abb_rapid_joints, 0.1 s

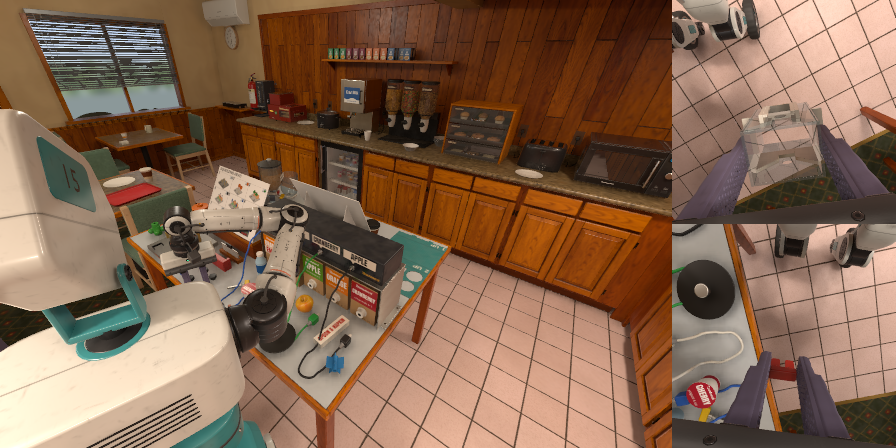R joints 101 39 -78 120 -73 101 -96, 350 -132 277, 0 0 -100, 1 100 0, 29. L joints 137 72 -119 121 -70 97 -134, 353 327 276, 0 0 -100, 1 100 0, 71. Torso joints 393. Base. Camera -381 -145 900, 72 -46 -52, -53 -85 1
T_ROB_R: MoveAbsJ [101.0,39.2,-78.3,120.1,-73.0,101.3,-96.1], vmax, fine, tool0;
T_ROB_R: g_MoveTo 29.0;
T_ROB_L: MoveAbsJ [137.0,71.7,-119.4,120.9,-70.2,96.5,-133.7], vmax, fine, tool0;
T_ROB_L: g_MoveTo 71.3;
Set_torso [393.4];
Set_base [0.0,0.0,0.0];

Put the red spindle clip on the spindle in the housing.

T_ROB_R: MoveAbsJ [101.0,39.3,-78.3,120.1,-73.0,101.4,-96.3], vmax, fine, tool0;
T_ROB_R: g_MoveTo 0.1;
T_ROB_L: g_MoveTo 61.3;
Set_base [0.5,0.0,-5.4];
